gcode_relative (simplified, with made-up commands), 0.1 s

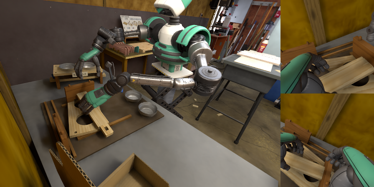R 593 101 180, 1 18 -98, 98 17 4, 70, tips 15 5 124, 21 89 126, 4 89 125, -12 89 121, -28 91 109. L 612 214 84, 10 -46 -88, -98 -17 -2, 60, tips 15 -10 124, 21 -85 125, 4 -84 126, -12 -83 122, -27 -83 110. Base. Camera 680 763 502, -43 -72 -53, -89 45 11

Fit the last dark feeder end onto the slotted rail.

T1 G91 G1 X4.4 Y14.6 Z-13.4 A-0.2 B0.3 C1.2 S70.0
T1 M100 (little) 0.3 1.4 -0.4
T2 G91 G1 X11.2 Y10.7 Z11.3 A-0.5 B-0.5 C0.3 S53.7
T2 M100 (thumb) -0.1 -2.3 -0.4
T2 M100 (middle) 0.0 -1.9 -0.4
